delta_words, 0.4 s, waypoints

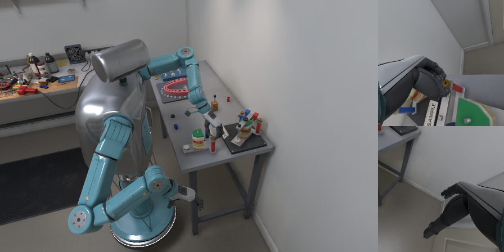R -49 851 515, -9 100 0, 99 9 5, 96, tips 15 -12 123, 21 106 124, 4 106 125. L 92 834 905, -1 100 0, -84 -1 55, 27, tips 15 -26 124, 24 -68 125, 7 -68 125. Base. Camera 963, -2 65 76, 100 4 0

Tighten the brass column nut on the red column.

R right 0 L down 1 near 2 ccw 49 tipright 1 open 1t500500500i500500500m500500500 B500500500
